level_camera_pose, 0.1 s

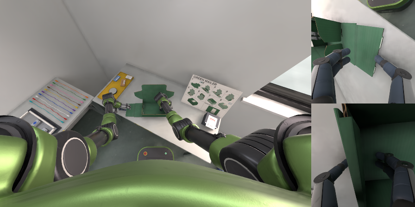R 98 947 437, -3 100 0, -100 -3 -2, 58, tips 0 -39 145, 12 37 146, -12 36 146. L -280 927 433, 67 75 1, -75 67 -1, 57, tips 0 36 145, 12 -38 147, -12 -38 147. Base. Head 0 62. Camera 965, 0 88 47, 100 0 0
R524737359497600500400497498058t500500500i500500500m500500500 L430732358567575501425567499057t500500500i500500500m500500500 B500500500 E500500

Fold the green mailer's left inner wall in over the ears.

R525739359499600500400499499065t500500501i500505502m500508502 L433731359568574501426568500066t500510501m500501500
